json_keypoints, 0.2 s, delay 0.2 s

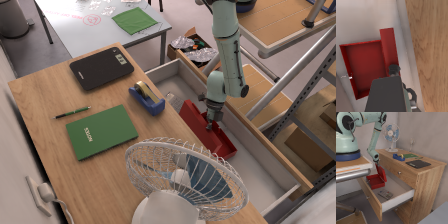R 640 297 223, 39 39 -83, 91 -2 41, 40. Camera 1136 644 1127, -36 -46 -81, -83 56 6
{"arm": {"points": [594.1, 249.6, 323.1, 613.0, 297.6, 210.7, 667.7, 296.3, 235.3]}}

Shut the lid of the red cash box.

{"arm": {"points": [542.3, 252.8, 304.1, 556.4, 301.9, 191.5, 612.0, 301.4, 214.2]}}
